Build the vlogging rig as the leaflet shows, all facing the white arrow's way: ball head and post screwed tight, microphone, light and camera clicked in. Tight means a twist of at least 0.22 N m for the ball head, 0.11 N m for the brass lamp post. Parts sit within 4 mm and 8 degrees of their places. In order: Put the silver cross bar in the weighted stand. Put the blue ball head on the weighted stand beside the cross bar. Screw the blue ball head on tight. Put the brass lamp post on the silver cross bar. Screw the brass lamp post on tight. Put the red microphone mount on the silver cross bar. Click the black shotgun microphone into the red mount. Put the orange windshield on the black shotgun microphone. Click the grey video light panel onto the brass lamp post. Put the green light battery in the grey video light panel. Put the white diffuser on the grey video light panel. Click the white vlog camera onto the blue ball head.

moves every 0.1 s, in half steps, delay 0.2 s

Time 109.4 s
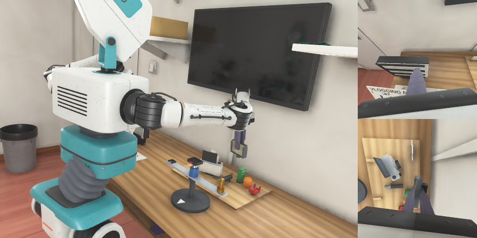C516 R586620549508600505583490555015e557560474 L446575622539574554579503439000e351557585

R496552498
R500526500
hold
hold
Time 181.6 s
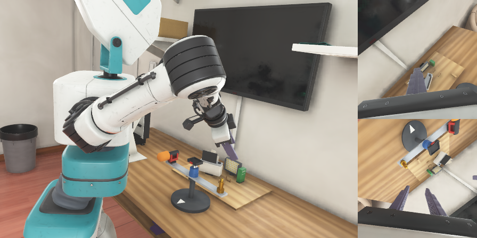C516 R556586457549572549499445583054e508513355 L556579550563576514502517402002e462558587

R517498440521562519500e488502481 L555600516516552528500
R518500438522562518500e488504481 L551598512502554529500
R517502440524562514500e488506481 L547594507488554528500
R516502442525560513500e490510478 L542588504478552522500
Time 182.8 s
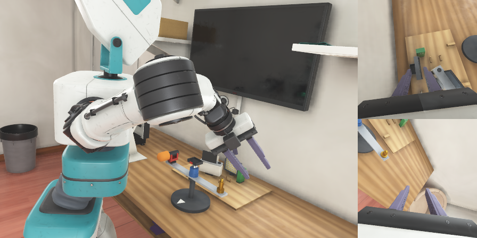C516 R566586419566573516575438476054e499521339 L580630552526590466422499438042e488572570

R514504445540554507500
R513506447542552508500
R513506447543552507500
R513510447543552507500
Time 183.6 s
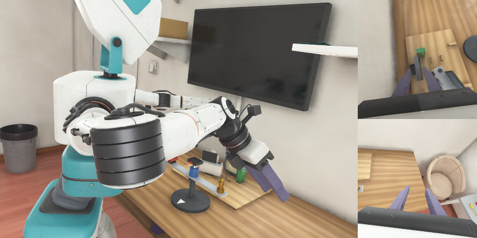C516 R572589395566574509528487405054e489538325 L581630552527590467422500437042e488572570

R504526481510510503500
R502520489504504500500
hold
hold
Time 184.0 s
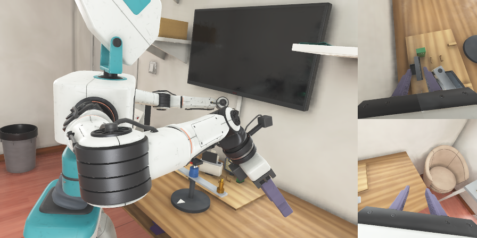C516 R573594390566575510514500401054e485543323 L581630552527590467422500437042e488572570

hold
hold
L506518494
L510536487
L512542484501500503500
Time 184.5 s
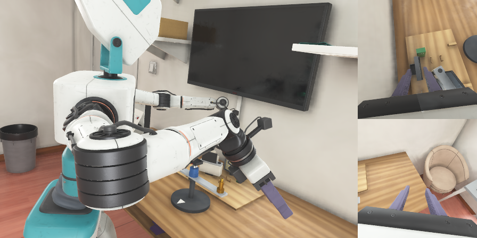C516 R573594390566574510514500401054e484544322 L581630552527590467422500437042e488572570

L510536487
L507522492
hold
hold
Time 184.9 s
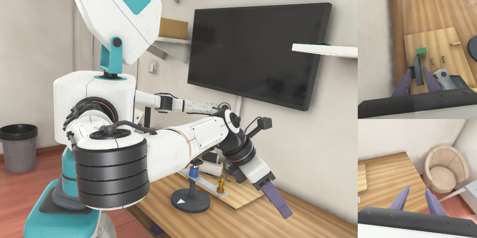C516 R573594390566574510514500401054e485544322 L583638549526591467422499437042e491575567

L501498498498500499460
L500500500498500499460
L500500500500500500460
hold
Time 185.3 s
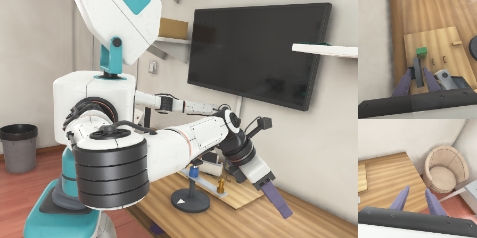C516 R573594390566574510514500401054e485544322 L583639549526591467422499437042e491575566

L501500498500500500465
L500500500
hold
hold
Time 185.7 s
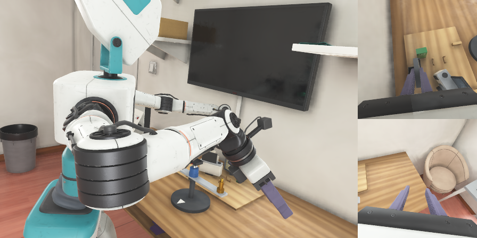C516 R573594390566574510514500401054e485544322 L583639549526591466422499437015e491575566

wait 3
L500476500
L499448497
L497420489502500497500
L497406482503498490500
L495394474506496478500
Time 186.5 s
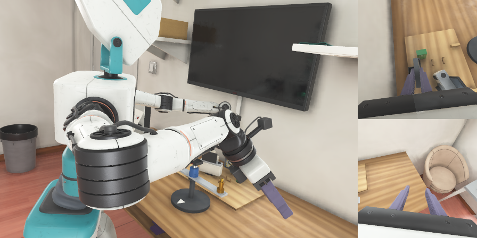C516 R573595390566574510514500401054e485544322 L583634549526590466422499437015e490573567

L495392465509492466500
L494388455512490456500
L491386444514490448500
L489388433515490444500
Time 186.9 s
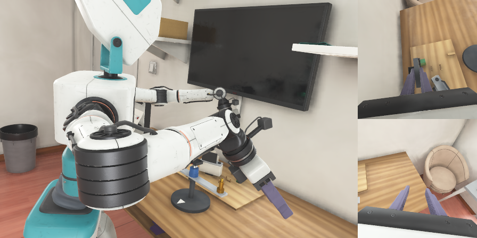C516 R573594390566574510514500401054e485544322 L582612544542587473426515434015e482568576

L485394424514490441500
L479402413512492444500
L474410406512492449500
L472422398509494461500
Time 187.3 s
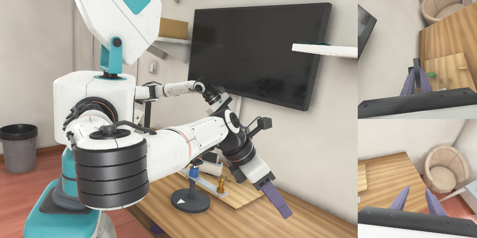C516 R573594390566574510514500401054e484544322 L580588530576564487446551433015e472566582

L468436393504496474500
L462456387500498496500
L458478382495502516500
L456504381491508539500
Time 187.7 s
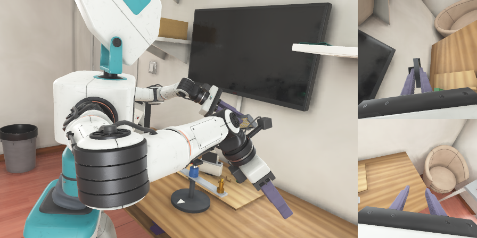C516 R573594390566574509514500401054e485544322 L573571508592540495467568434015e481568576

L453522386486512555500
L452536397484512563500
L454546408483514564500
L460554418482514562500
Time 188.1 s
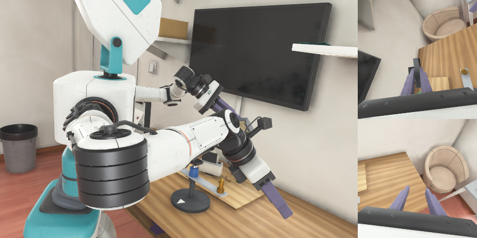C516 R573594390566574509514500401054e485543322 L564570483578561488449553432015e501562558

L461562428483512557500
L467564441485510545500
L477564456490506529500
L487558474495504516500
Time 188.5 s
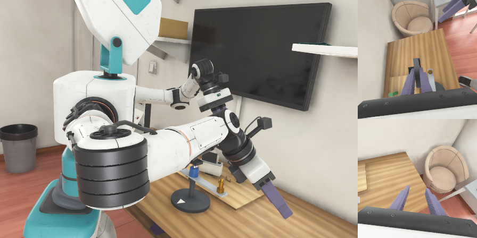C516 R573594390566574509514500401054e485544322 L554582465541587473426514434015e509564544

L494550490
L499530497
hold
hold
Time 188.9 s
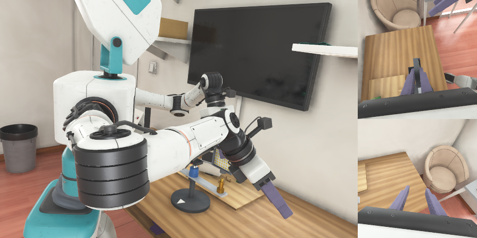C516 R573594390566574510514500401054e485544322 L551595458526591468423500437015e509571541

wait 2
L499502502
L500506500
L500508500498500499500
L500510500
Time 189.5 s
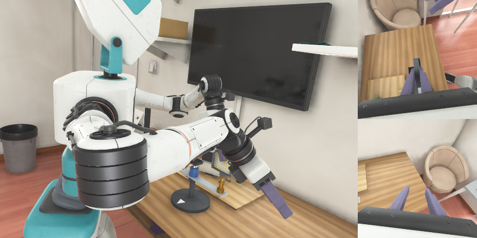C516 R573594390566574510514500401054e485544322 L551596458527591468423500436015e509571541

L499510502
L500510500501500498500
L500508500
L500508500
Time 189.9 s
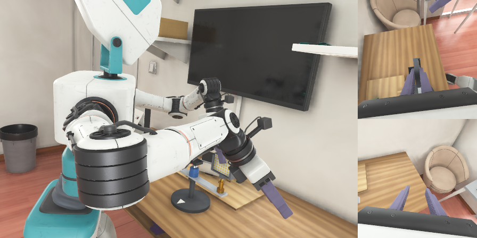C516 R573594390566574510514500401054e485544322 L551598459527590467423500436015e508573542

L500508500
L500510500
L500510500
L500508500
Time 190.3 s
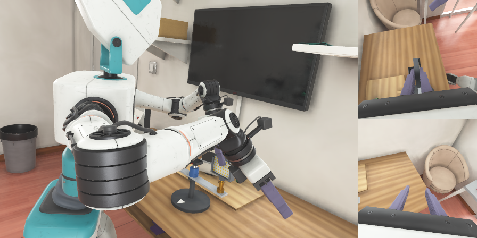C516 R573594390566574510514500401054e484544322 L551600458528590467423501436015e508574543

L500506500
hold
hold
L500506500
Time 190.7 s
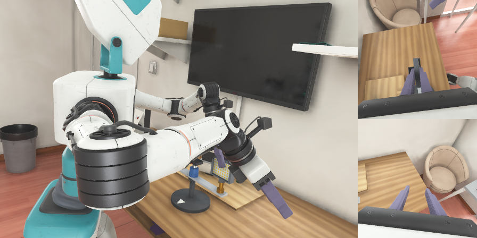C516 R573594390566574510514500401054e485544322 L551602458528590467423501436015e507575543

L499510502
L499516502
L499522502
L499524502
L501526503
L501528503
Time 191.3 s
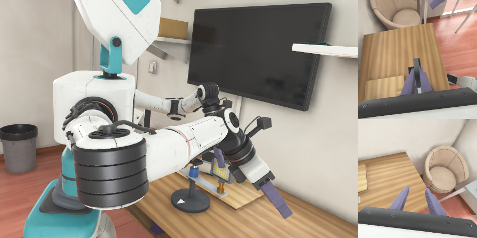C516 R573594390567574510514500401054e485543322 L551602458529590467423501436015e507575543

L501528503
hold
L501530503
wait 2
L502504501502500501500
L502504501502500504500
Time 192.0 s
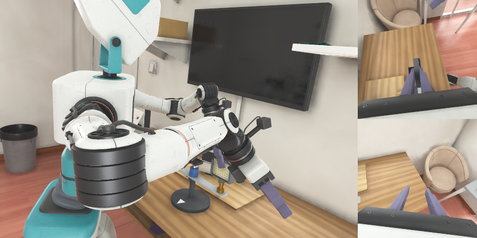C516 R573594390567574510514500401054e485544322 L551602458529590466423501437015e507576544

L502502501
L500500500
hold
hold
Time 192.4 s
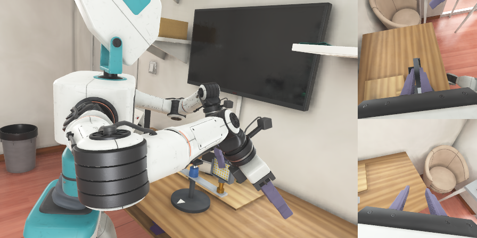C516 R573594390566574510514500401054e485544322 L551602458528590467423500437015e507575543

hold
L499496502
L499494502
hold
hold
hold
L500498500
hold
hold
hold
L500500500
hold
hold
hold
L500500500500500500517
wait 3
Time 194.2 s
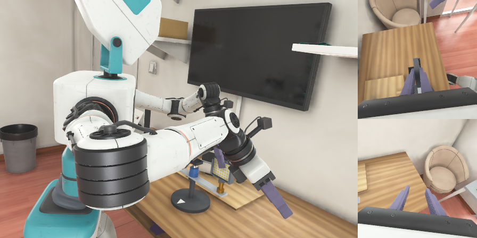C516 R573594390566574510514500401054e485544322 L551602458527590467423500437015e507575543

hold
hold
L498494503
L491470511
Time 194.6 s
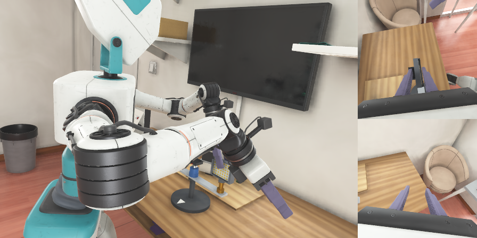C516 R573594390566574510514500401054e485544322 L551602458527590467423500436032e507575543

L484448519
L485446521
L490458522500498500500
L499476525501492498500
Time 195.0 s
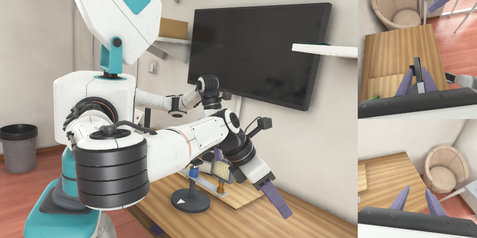C516 R573594390566574510514500401054e485544322 L549595461528590467423500436032e507572544

L512492535500482496500
L526508550498468492500
L537520564495454488510
L549530575492444486500
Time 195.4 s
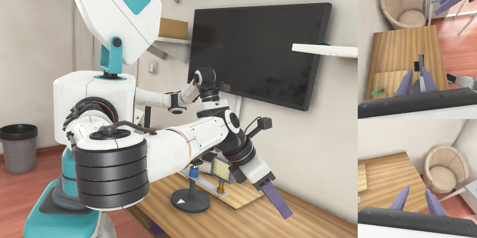C516 R573594390566574510514500401054e484544322 L550590468533589470430502429032e506569548

L555538584490438485500
L557544592488434488500
L556548594487434495500
L555550595487434499500
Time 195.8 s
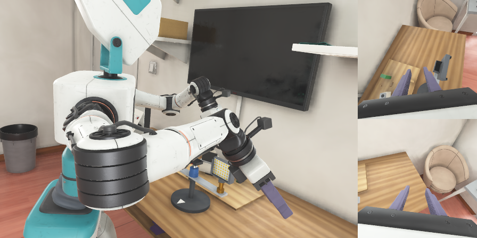C516 R573594390566574510514500401054e484544322 L561597485552584483466502406042e500574557

L555552595488434505500
L552554593491434511500
L548556591495436516500
L544558586499436518500
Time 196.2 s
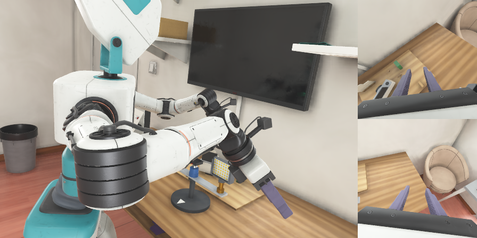C516 R573594390566574510514500401054e484544322 L573609506555584502516492402042e495580560

L540556582502440517500
L536554570504452514500
L531552553504466509500e522488474
L524546535504482505500e511492486
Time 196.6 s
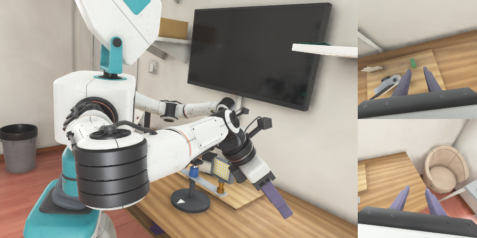C516 R573594390566574509514500401054e485544322 L582621524537590523559496419042e499581554

L517536519e504500493
L509522505e498504499
Le497504501
hold
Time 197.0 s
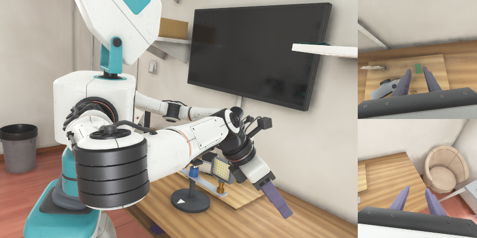C516 R573594390566574510514500401054e485543322 L587631531531591529568500427042e502580550

hold
hold
L505514503
L510528503498502499500
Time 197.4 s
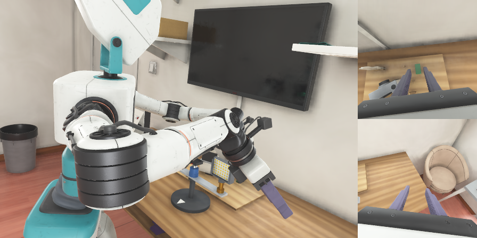C516 R573594390566574510514500401054e485544322 L587631531531591529568500426042e502580550

L511532504
L509526508
L507516504
L502506501500500500500
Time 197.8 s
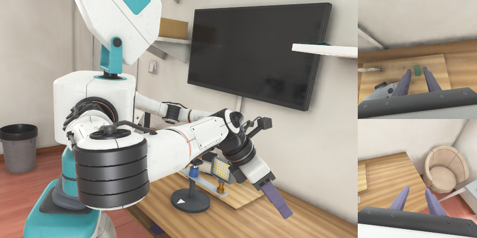C516 R573594390566574510514500401054e485544322 L589636532532591528567499426042e502582549

L500500500
L500500500500500500460
L500500500500500500460
L500498500500500500460
hold
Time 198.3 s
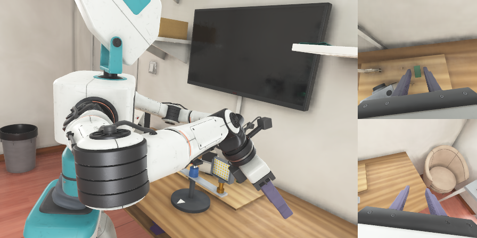C516 R573594390566574510514500401054e485544322 L589638533532591528567499426042e502583549

L500500500500500500473
hold
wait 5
L499480497
L499458495500502500500
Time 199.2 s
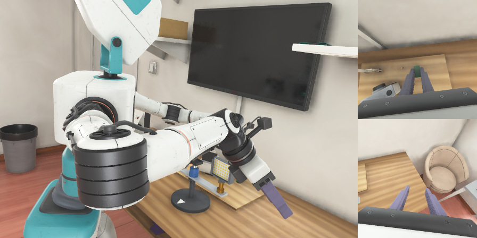C516 R573594390566574510514500401054e485544322 L589637533532591528567499426020e502582549

L495446485499508497500
L488446470499518495500
L478438447497534489500
L473428428496550486500
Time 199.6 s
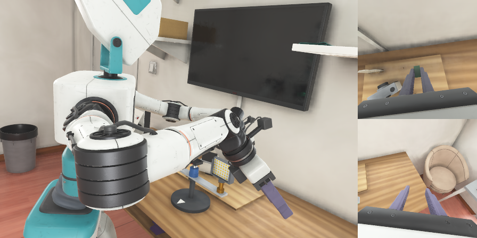C516 R573595390566574510514500401054e485544322 L588629530534590526564498423020e502580550

L466426415500558484500
L463426409503560483500
L460430407507562488500
L458430406508562491500
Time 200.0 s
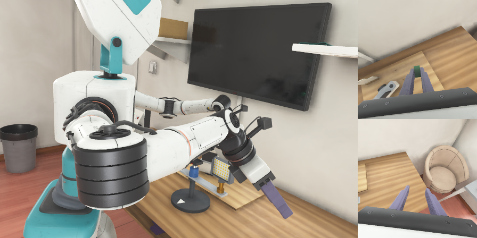C516 R573594390566574510514500401054e484544322 L582614514551585510530493405020e497578558

L455430404510560494500
L453432403512560500500
L451434402513562505500
L449438405513562510500
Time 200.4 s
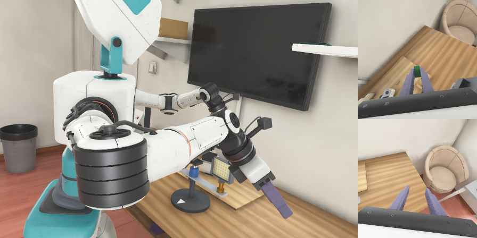C516 R573594390566574510514500401054e484544322 L572598494556582491485499401020e498574559

L451444411508560514500
L453452419507556516500
L460462434505548512500
L469474447501538510500
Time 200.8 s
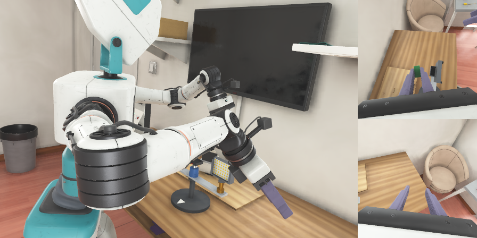C516 R573594390566574509514500401054e485544322 L561586474541588475443504418020e505564551

L477490461500526507500
L484502472500514504500
L492516486499506502500
L498526496
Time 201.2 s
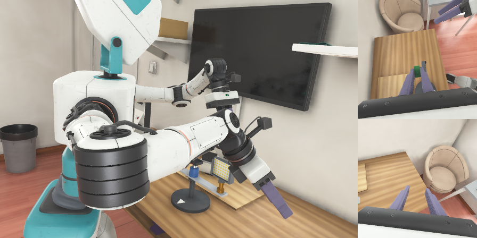C516 R573594390566574510514500401054e485544322 L555581463528591468424501435020e510560544

L500518500
L500506500
hold
hold
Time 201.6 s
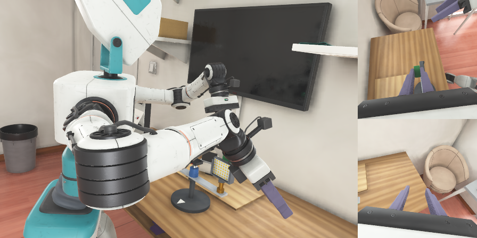C516 R573594390566574510514500401054e485544322 L554585462527590467423500436020e509562543

hold
L500502500
L500506500
L500510500
L500510500
L500510500500502500500
L500510500
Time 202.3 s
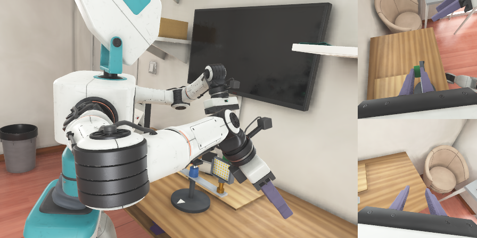C516 R573594390566574510514500401054e485544322 L554587462527591467423500436020e509563544

L500510500
L500510500
L500510500
L500510500
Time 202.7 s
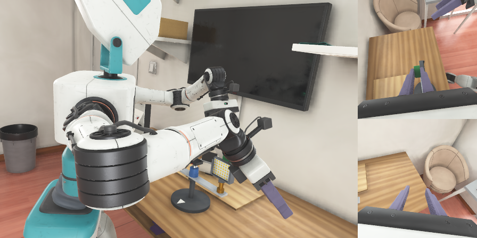C516 R573594390566574510514500401054e485544322 L554589462527591467422500437020e509564544

L500510500
L500510500
L500510500
L500510500
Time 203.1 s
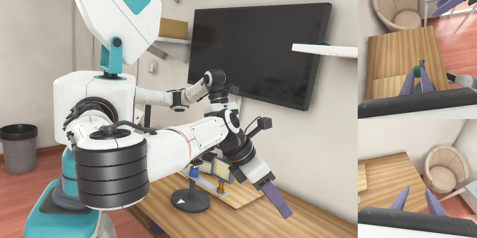C516 R573594390566574510514500401054e485544322 L554591462527591467422500437020e509565544

L500510500
L500510500
L500510500
L500508500
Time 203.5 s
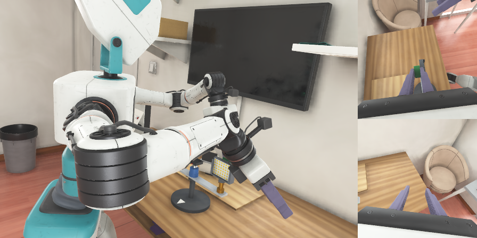C516 R573594390566574510514500401054e485544322 L554593462527591467422500437020e508567545

L500506500
hold
hold
L500504500500500500516
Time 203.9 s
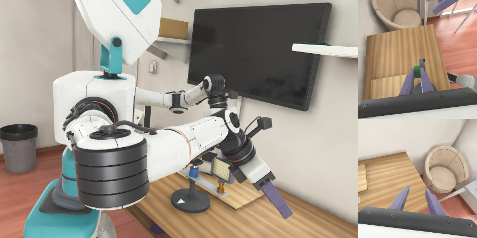C516 R573594390566574510514500401054e485544322 L554595462527591467422500437020e508568545

hold
hold
hold
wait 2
L496488502
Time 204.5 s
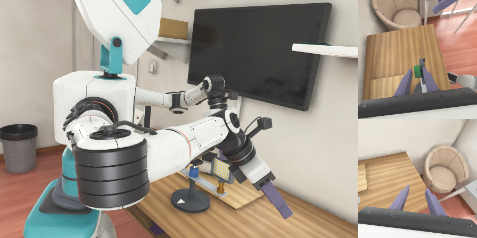C516 R573595390566574510514500401054e485544322 L554596462527591467422500437036e508568545

L491466511
L488458521
L489468526
L494482538505498496500
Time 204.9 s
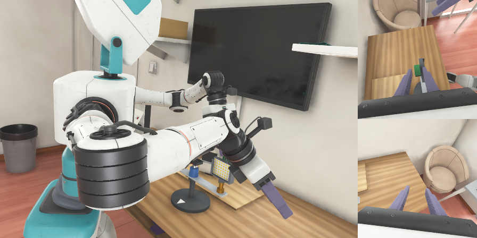C516 R573594390566574510514500401054e485544322 L553591463527590467422500437036e508566546

L499496557512496491500
L504510584520494486490
L507522611526492480500
L508528628528492477500
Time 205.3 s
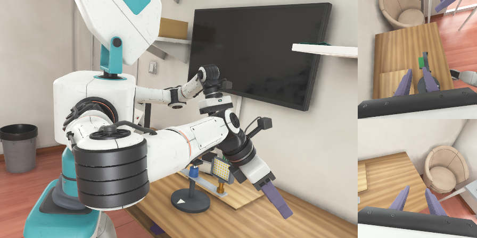C516 R573594390566574510514500401054e484544322 L552588474532591473424508436036e505564551

L509532631527492479500
L509532631524492484500
L508534628520494486500
L507536625513496489500
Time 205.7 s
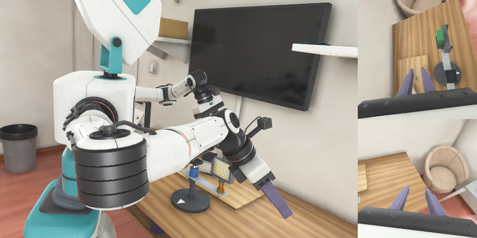C516 R573594390566574510514500401054e484544322 L554594501548587493431532435026e494565566

L506538624506496494500
L506538624500498500500
L505540621494500506500
L504542619488502512500
